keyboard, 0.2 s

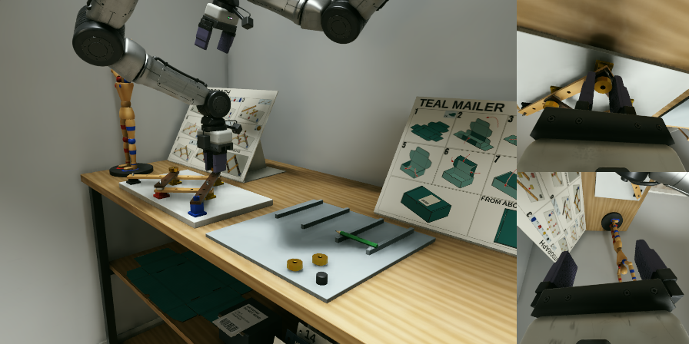R -128 -60 1193, -35 93 14, -50 -6 -86, 94. L -121 268 1089, 0 100 0, 70 0 -72, 26. Camera 336, 0 25 97, 100 1 0

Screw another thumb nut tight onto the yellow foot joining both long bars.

L> e4 z15
